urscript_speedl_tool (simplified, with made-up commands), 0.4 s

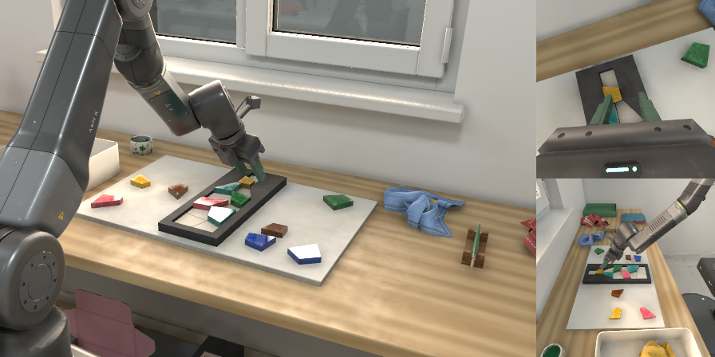R -21 533 1233, 34 84 42, 78 0 -62, 44. Base. Camera 605, 1 41 91, 100 -3 0

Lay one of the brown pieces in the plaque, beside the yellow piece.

speedl(in_tool([-0.076, 0.153, -0.054, -0.69, -0.03, 1.08]), a=5)
rq_move(152)
set_base([0.000, 0.000, 0.000])
